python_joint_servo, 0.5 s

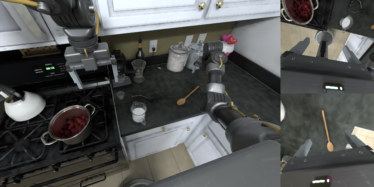R joints 47 25 21 67 -17 -110 47, 608 -599 1116, 9 -18 -98, -90 -44 0, 110. L joints 147 -1 -130 103 -37 47 -163, 457 31 1349, 0 0 -100, 0 -100 0, 110. Torso joints 925. Camera 126 -22 1619, 64 -19 -74, -28 -96 0
right.servo_j([0.818, 0.438, 0.360, 1.172, -0.290, -1.914, 0.821])
right.gripper.move(0.110)
left.servo_j([2.563, -0.025, -2.262, 1.804, -0.639, 0.818, -2.841])
left.gripper.move(0.110)
torso.move(0.925)

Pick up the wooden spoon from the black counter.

right.servo_j([0.823, 0.427, 0.368, 1.156, -0.277, -1.925, 0.829])
